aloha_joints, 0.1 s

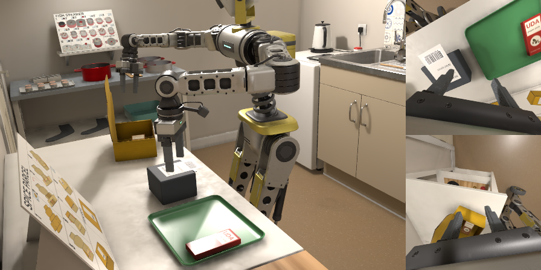R joints 75 70 -70 102 -88 82 -87, 456 -321 1023, 17 22 -96, -86 -44 -25, 51. L joints 82 75 -83 94 -92 90 -10, 424 431 992, 0 0 -100, 49 87 0, 86. Torso joints 460. Base. Camera 612 1445 1434, -24 -91 -34, -96 28 -6
[1.432, 1.313, -1.445, 1.642, -1.605, 1.562, -0.182, 0.78, 1.306, 1.229, -1.216, 1.785, -1.530, 1.432, -1.516, 0.46, 0.460, 0.000, 0.000, 0.000]

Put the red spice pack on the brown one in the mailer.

[1.415, 1.383, -1.424, 1.490, -1.597, 1.559, -0.177, 0.78, 1.307, 1.228, -1.216, 1.785, -1.531, 1.433, -1.516, 0.46, 0.460, 0.000, 0.000, 0.000]
